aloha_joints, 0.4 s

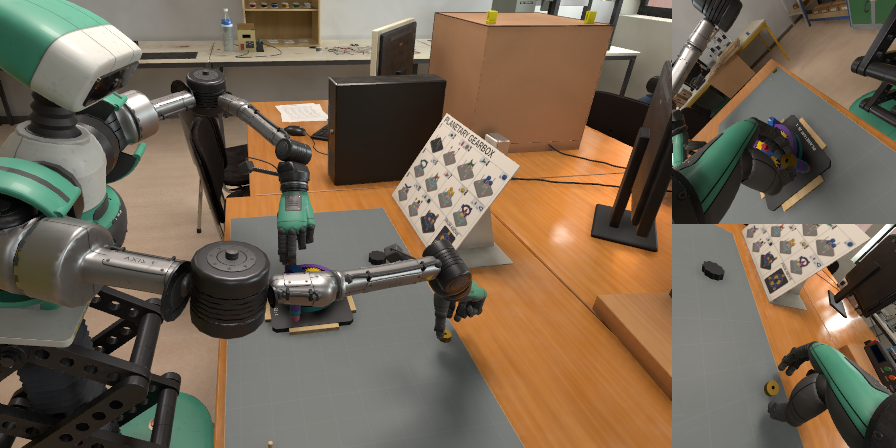R joints 96 22 -90 40 108 -51 -36, 738 -149 783, 0 0 -100, 71 71 0, 48, tips 15 16 124, 24 78 126, 6 78 125, -10 40 66, -22 39 60. L joints 115 48 -109 109 121 -50 -50, 455 60 829, 1 1 -100, 11 99 1, 16, tips 16 -31 124, 24 -62 125, 6 -62 125, -10 -43 56, -22 -42 51. Torso joints 157. Base. Camera 401 -784 1377, 16 86 -49, 98 -17 2
[2.001, 0.845, -1.904, 1.907, 2.109, -0.873, -0.873, 0.16, 0.016, -0.031, 0.124, 0.024, -0.062, 0.125, 0.006, -0.062, 0.125, -0.010, -0.043, 0.056, -0.022, -0.042, 0.051, 1.669, 0.390, -1.568, 0.697, 1.893, -0.882, -0.632, 0.50, 0.015, 0.016, 0.124, 0.024, 0.078, 0.126, 0.006, 0.078, 0.125, -0.010, 0.040, 0.066, -0.022, 0.039, 0.060, 0.157, 0.000, 0.000, 0.000]

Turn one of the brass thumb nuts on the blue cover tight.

[1.887, 0.643, -1.774, 1.622, 2.280, -1.322, -1.512, 0.01, 0.016, -0.053, 0.116, 0.022, -0.052, 0.122, 0.006, -0.053, 0.121, -0.010, -0.042, 0.056, -0.021, -0.041, 0.052, 1.671, 0.396, -1.569, 0.709, 1.889, -0.881, -0.624, 0.49, 0.015, 0.016, 0.124, 0.024, 0.078, 0.126, 0.006, 0.079, 0.125, -0.010, 0.040, 0.067, -0.021, 0.039, 0.060, 0.156, 0.000, 0.000, 0.000]
